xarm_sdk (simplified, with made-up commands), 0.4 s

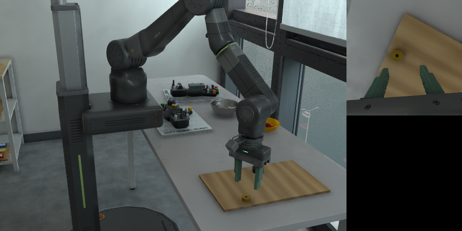R 315 -544 63, 0 1 -100, -53 85 1, 55. Base. Camera -165 -1411 637, 26 90 -35, 96 -28 0
arm.set_servo_cartesian([314.9, -543.9, 62.9, 179.7, 0.2, -148.3])
arm.set_gripper_position(424)
base.move(0.0, 0.0, 0.0)

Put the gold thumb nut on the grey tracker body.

arm.set_servo_cartesian([302.7, -568.6, 52.1, 180.1, 0.1, -146.8])
base.move(0.1, -0.1, 0.0)
